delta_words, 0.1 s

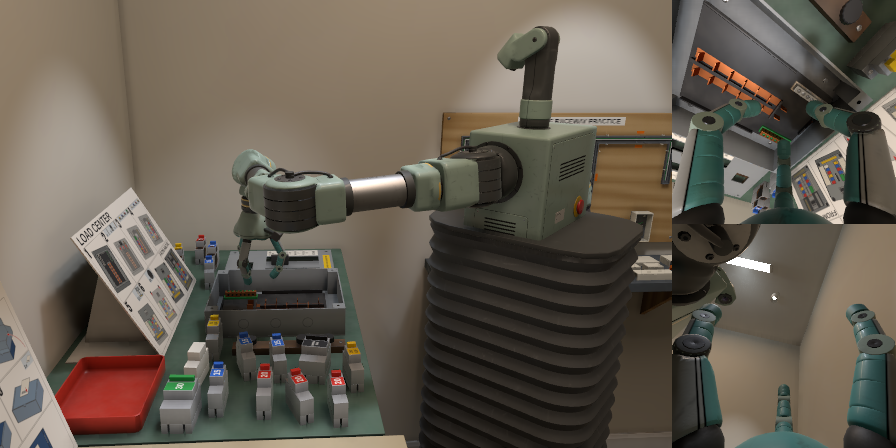R 421 259 1520, -9 -99 -12, -40 -8 91, 142, tips 0 -82 147, 71 41 147, -71 41 147. L -178 485 1232, -1 100 0, -35 -1 -94, 59, tips 0 37 147, 33 -19 147, -32 -19 147. Base. Camera 604, 0 29 96, 100 -1 0

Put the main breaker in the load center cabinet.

R right 0 tipaway 0t500500500i500500500m500500500 L right 47 down 1 near 74 cw 28 close 1t500500500i500500500m500500500 B500500500
